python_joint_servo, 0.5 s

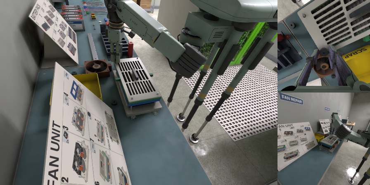R joints -56 108 65 110 64 106 147, 633 -20 114, 0 0 -100, 47 88 0, 31. Torso joints 566. Base. Camera 768 623 513, -29 -65 -70, -94 31 9
arm.servo_j([-0.985, 1.882, 1.140, 1.921, 1.117, 1.846, 2.561])
arm.gripper.move(0.031)
torso.move(0.566)
base.move(0.000, 0.000, 0.000)

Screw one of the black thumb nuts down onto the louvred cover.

arm.servo_j([-1.048, 2.008, 1.214, 1.922, 1.030, 1.721, 1.417])
arm.gripper.move(0.032)
